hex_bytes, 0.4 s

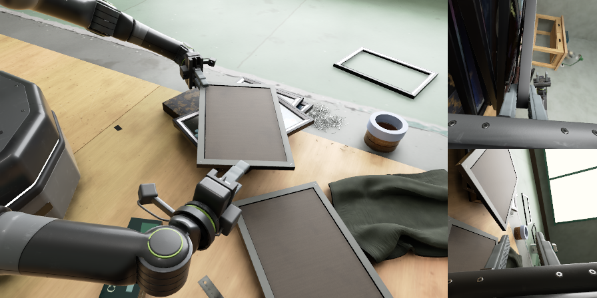R 23 410 339, 48 24 84, 25 -96 13, 40. L -63 509 789, 40 7 -91, 10 -99 -4, 15. Camera 647, 0 70 71, 100 0 0

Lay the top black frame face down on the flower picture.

800800800800800800A348236CB7F77317DA8D4FFF
